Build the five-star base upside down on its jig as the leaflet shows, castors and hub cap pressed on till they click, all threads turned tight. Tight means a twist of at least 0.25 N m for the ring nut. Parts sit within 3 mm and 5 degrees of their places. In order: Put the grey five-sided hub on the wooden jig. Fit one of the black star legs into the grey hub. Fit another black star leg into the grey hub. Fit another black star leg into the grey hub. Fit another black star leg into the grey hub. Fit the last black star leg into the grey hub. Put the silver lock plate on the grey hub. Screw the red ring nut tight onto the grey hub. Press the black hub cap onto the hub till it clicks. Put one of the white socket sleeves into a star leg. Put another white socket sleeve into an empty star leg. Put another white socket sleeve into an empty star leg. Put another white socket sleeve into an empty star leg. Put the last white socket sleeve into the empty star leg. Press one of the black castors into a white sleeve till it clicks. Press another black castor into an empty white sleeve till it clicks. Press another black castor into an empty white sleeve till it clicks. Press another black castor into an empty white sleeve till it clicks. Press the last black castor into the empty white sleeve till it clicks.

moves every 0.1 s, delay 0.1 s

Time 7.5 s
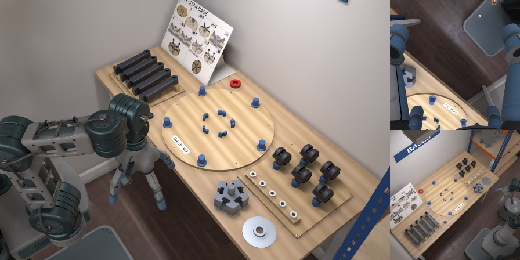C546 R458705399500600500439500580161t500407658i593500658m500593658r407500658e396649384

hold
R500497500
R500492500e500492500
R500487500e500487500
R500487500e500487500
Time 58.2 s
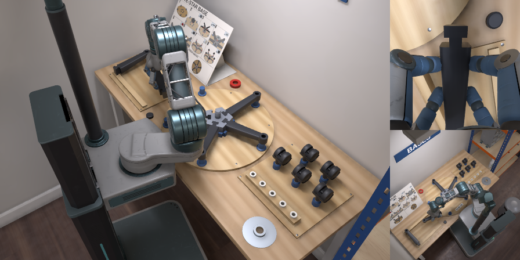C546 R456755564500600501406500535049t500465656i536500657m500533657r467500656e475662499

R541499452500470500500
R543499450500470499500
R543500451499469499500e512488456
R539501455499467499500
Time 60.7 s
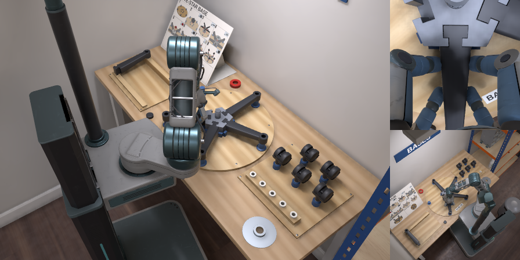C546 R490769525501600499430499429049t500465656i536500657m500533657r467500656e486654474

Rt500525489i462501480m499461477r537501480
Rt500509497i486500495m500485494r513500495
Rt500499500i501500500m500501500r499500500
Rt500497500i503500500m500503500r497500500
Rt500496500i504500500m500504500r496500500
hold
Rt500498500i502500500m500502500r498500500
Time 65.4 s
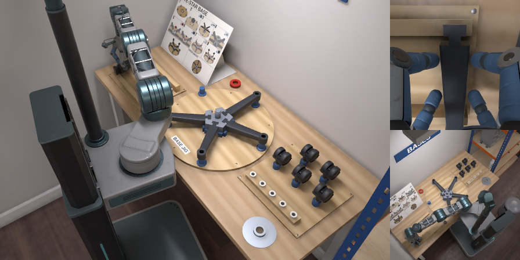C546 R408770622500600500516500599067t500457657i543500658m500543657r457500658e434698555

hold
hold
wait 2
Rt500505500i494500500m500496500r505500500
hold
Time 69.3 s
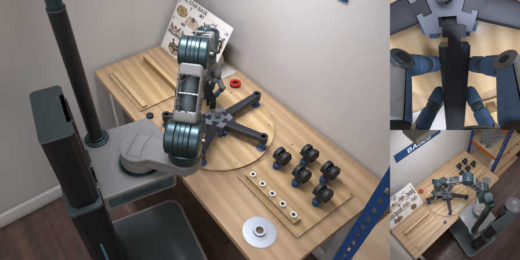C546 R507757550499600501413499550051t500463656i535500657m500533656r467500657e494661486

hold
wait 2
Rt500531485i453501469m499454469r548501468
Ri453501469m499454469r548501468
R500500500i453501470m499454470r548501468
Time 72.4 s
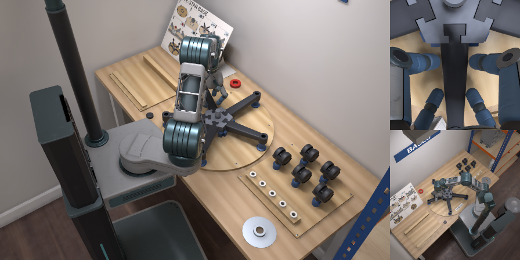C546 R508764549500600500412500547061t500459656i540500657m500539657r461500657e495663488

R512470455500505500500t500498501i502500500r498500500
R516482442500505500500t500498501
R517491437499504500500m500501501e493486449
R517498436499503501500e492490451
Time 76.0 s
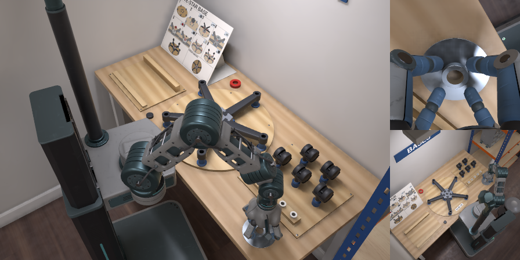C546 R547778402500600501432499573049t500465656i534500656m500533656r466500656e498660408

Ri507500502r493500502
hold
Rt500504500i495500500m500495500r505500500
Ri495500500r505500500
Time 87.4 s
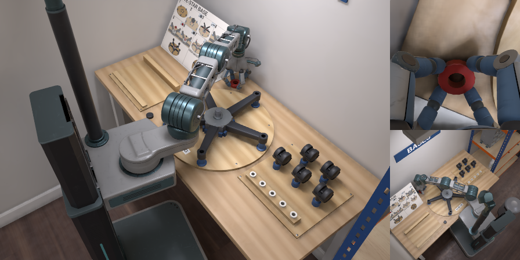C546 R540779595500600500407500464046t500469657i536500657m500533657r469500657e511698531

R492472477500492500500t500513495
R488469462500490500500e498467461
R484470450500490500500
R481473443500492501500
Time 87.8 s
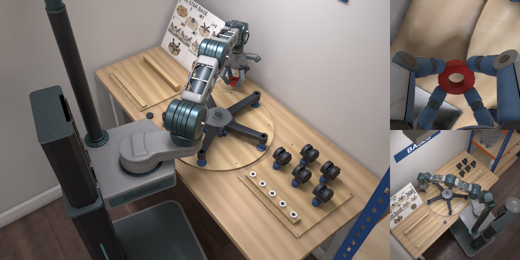C546 R536767584500600500412500453046t500469657i536500657m500533657r469500657e510687521

R479476440500493501500
R479479439499493501500
R479481439499494501500
R479482439499494501500
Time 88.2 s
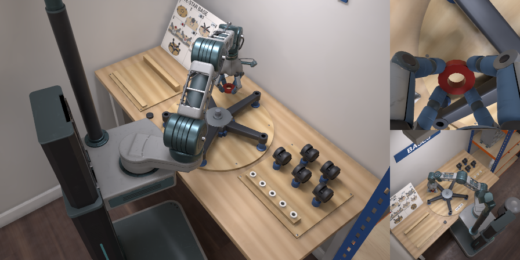C546 R527757559500600501417501444046t500469657i536500657m500533657r469500657e505671497

R479484438499493501500
R480488442499492500500
R483492449499491500500
R487498461499492501500
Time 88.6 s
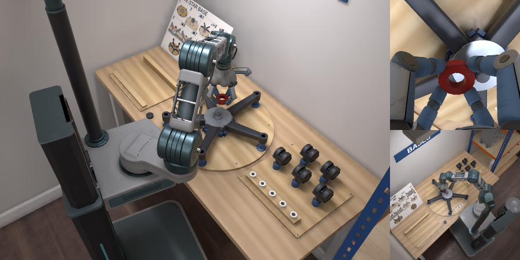C546 R519751534501600501423501436046t500469657i536500657m500533657r469500657e496658474

R492505475499494501500
R496507487
R498504495
R499500499499499501500
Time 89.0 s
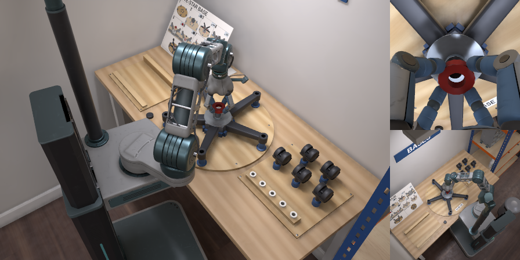C546 R516753525500600501428501430046t500469657i536500657m500533657r469500657e492654464

R500500500
hold
R500502501
R499504503
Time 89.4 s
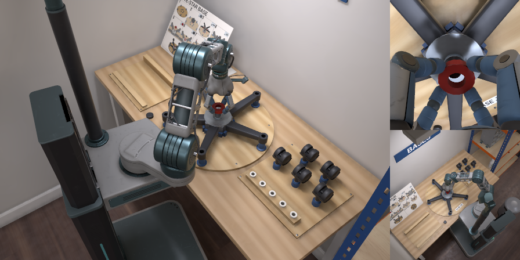C546 R516753525499600500429499430046t500469657i536500657m500533657r469500657e493654465

R500507503
R500509502
R500510500
R500511500
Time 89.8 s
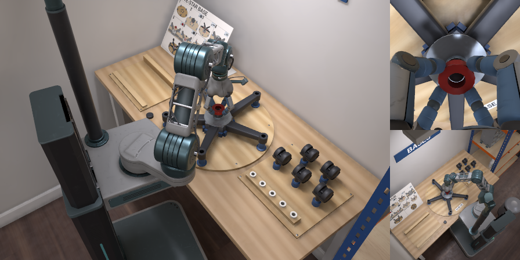C546 R515756526499600500429499430046t500469657i536500657m500533657r469500657e493655466

R500509500500508500500e500507503
R500504500500521500500
R500501500500535500500
R500501500500547501500
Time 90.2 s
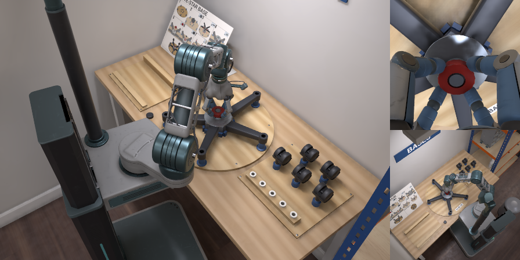C546 R515759526499600500416499445046t500469657i536500657m500533657r469500657e493657467

R500500499500554501500
R499500499500556500500
R499501500500556500500e498503499
R499501500500556500500
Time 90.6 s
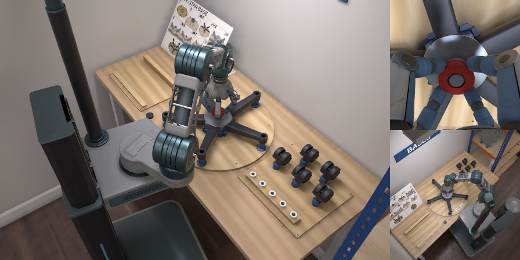C546 R516759525499600500402499520046t500468657i536500657m500533657r469500657e494657467

R498500500500556501500i477501491r523501490
R498500500500556501500
R498500500500556501500e497504497
R498500501500556500500
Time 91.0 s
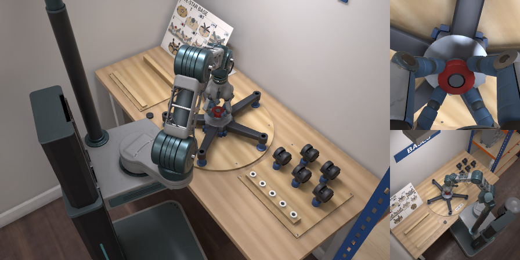C546 R516759525500600501448499585046t500468657i536500657m500533657r469500657e493658466

R498500501500556500500
R498501502501556500500i477501490r523501490
R498500502501556500500i477501490r523501490
R498500502501556501500i477501491r523501490
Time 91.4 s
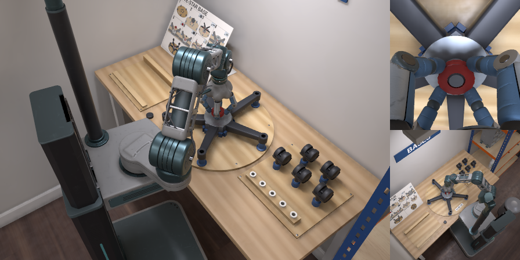C546 R516759525501600501527499596046t500468657i535500657m500533657r469500657e492659466

R498500503501556501500i478501491r523501490e498505500
R499500503501556500500i478501491r523501490
R499500503501557500500i478501491r523501490
R499500503501557500500i478501491r523501490
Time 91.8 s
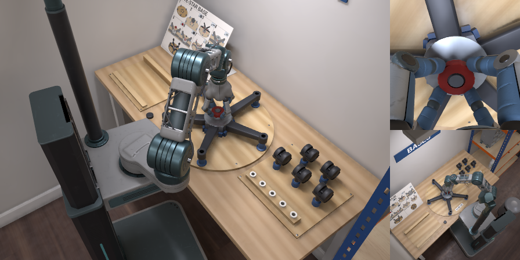C546 R515759525501600500589499546046t500468657i535500657m500533657r469500657e491660466

R500500503501556500500i478501491r523501490
R500500504501556500500i478501491r523501490e498506501
R501500503501556500500i478501491r523501490
R501500503501556500500i478501491r523501490
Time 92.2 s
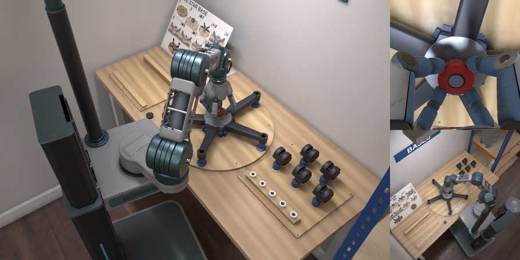C546 R515759525501600499594499465046t500468657i535500657m500533657r468500657e491661466

R501500503501556500500i478501491r523501490
R502500503501557500500i478501491r523501490
R502500502501551500500i478501491r523501490e499505499
R502500502500541500500i478501491m500477490r523501490
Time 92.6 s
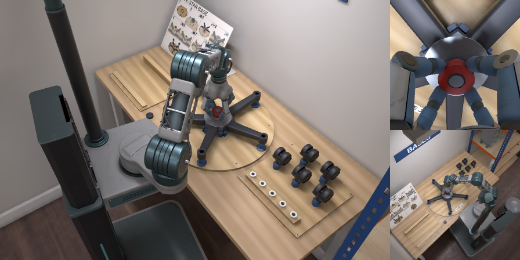C546 R515759525500600499540499408046t500469657i535500657m500533657r469500657e491662466

R502500501500527499500i478501491r523502490
R502500501500513499500i477502491r523502490
Ri477502491r523502490
Ri477502491r523502490
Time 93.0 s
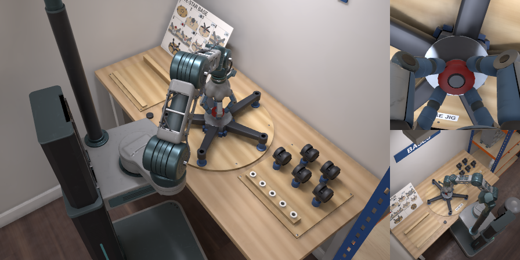C546 R515759525500600498507498400046t500469657i535500657m500533657r469500657e490663466

Rt500512495i477502491r523502490
Rt500506498i488501496m500488496r512501496
Rt500500501i500500499m500501500r499500500
Rt500498500i502500500m500502500r498500500
Rt500496500i504500500m500504500r496500500
Rt500490500i509500501m500508500r490500500
Ri507500500m500509500r489500499
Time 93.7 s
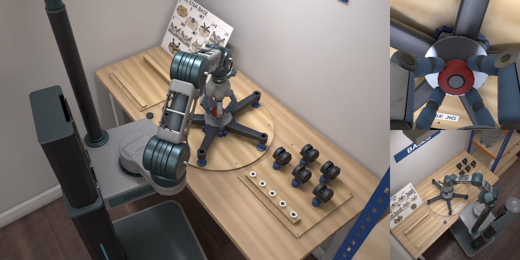C546 R515759525500600499507499400051t500466657i538500657m500536657r465500658e490663466

Rt500494500i503500500m500505500r492500499
Rm500502500r498500500
R500500500500492500500t500499500
R500500500500478500500
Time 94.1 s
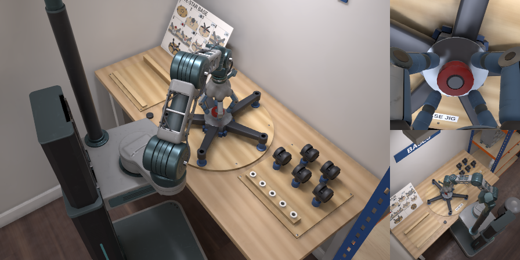C546 R515759525500600499507499400067t500457657i544500657m500543657r455500657e490663466

R500500500500463500500
R499500500500451500500
R500500500500444500500e500499500
R500500500500441500500
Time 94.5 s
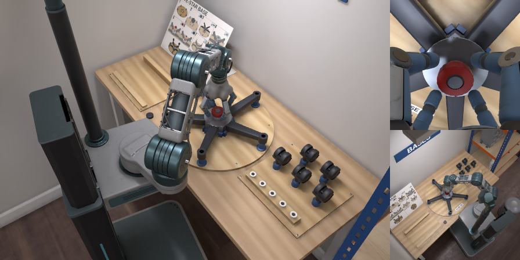C546 R515760525501600499553499415068t500457657i544500657m500543657r456500658e491661466

R499500500500441500500
R500500500500441500500
R500500500500441500500
R500500500500441500500e500500499
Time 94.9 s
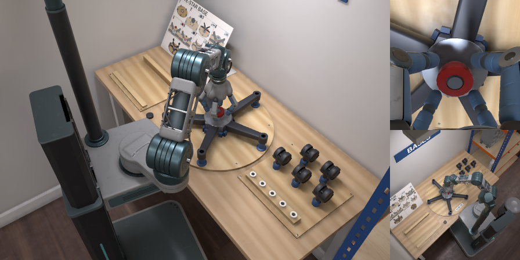C546 R515760525501600500599499485068t500457657i544500657m500543657r456500658e491660466

R500500500500442500500
R500500500500442499500
R500501500500441499500
R500501500500441500500
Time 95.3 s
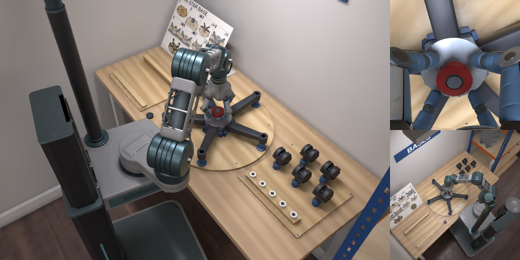C546 R515760525501600501576499565068t500457657i544500657m500543657r456500658e491659466

R500500500500441500500
R501500500500441499500e500502500
R500500500500441499500
R499500499500442500500
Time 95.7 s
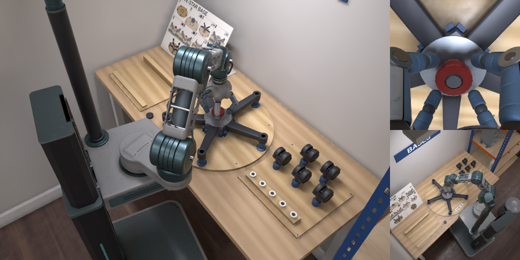C546 R516760526500600501500499600068t500457657i544500657m500543657r456500658e492659466

R500500500499442500500
R500500501500441499500
R500500500500441499500
R500500500500441500500e500502500
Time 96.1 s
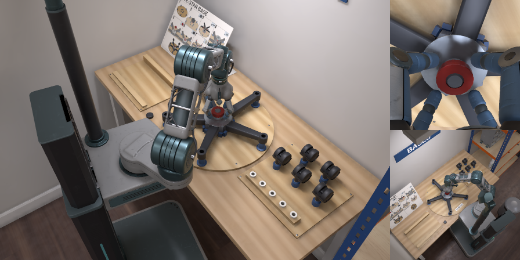C546 R515760526499600501424499565068t500457657i544500657m500543657r456500658e493658467

R500500500500441500500
R500500500500442499500
R500500500500447499500
R500500500500457500500
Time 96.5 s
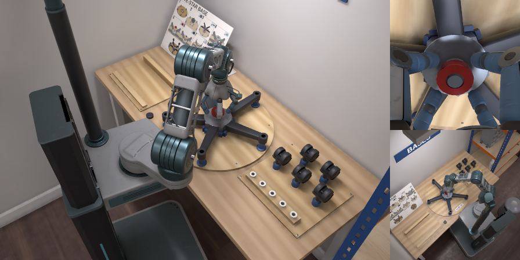C546 R515760525499600500401499485068t500457657i544500657m500543657r456500658e493658467

R500500500500471500500
R500500500500487500500
hold
hold
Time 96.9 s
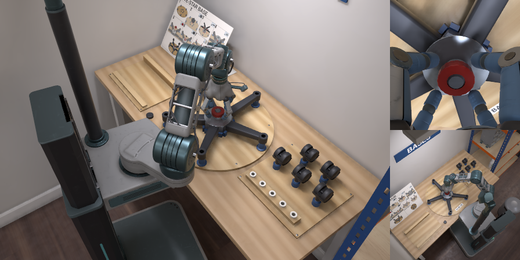C546 R515760526499600499417499444068t500457657i544500657m500543657r456500658e494657468

hold
Rt500505500i496500500m500495500r505500500
hold
Rt500505500i496500500m500495500r505500500
Rt500505500i496500500m500495500r505500500
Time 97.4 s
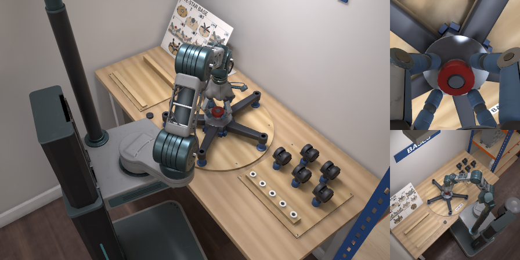C546 R515760525499600499417499444061t500460657i541500657m500540657r460500658e494657468

Rt500504500i496500500m500495500r505500500
Rt500505500i496500500m500495500r505500500
Rt500505500i496500500m500495500r505500500
Rt500499500i496500500m500501500r505500500
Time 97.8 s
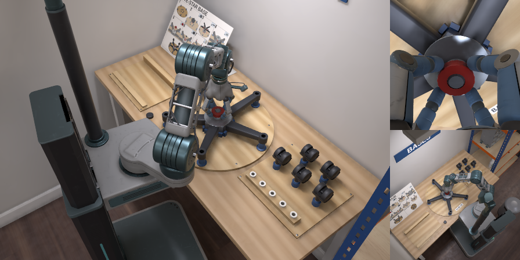C546 R515760525499600499417499444051t500465657i537500657m500535657r465500657e494657468

Ri501500500m500501500r505500500
Rt500505498i495500499m500493498r505500498
Rt500512496i486500495m500484494r514500494
Rt500517494i477500491m500476491r522500490
R500500500500507500500t500516494i477500491m500476490r523500490
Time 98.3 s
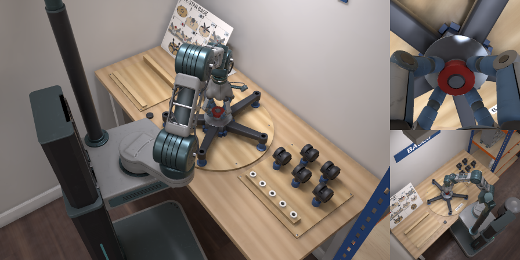C546 R515760526499600499417499444049t500467657i535500657m500534657r469500657e494657468

R500500500500520500500r522500490
R500500499500535500500
R500500499500547500500e498502497
R500500499500553500500
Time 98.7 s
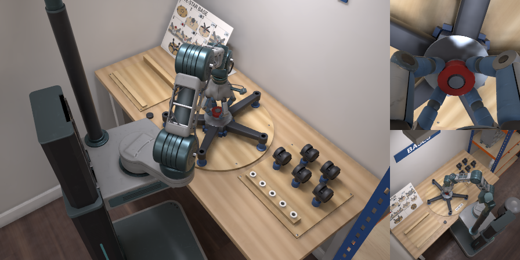C546 R515760526499600500405499469047t500467657i534500657m500533657r469500657e494657468

R499500499500556500500
R499500500500557501500
R499500500500556501500e498503497
R498500500500556500500
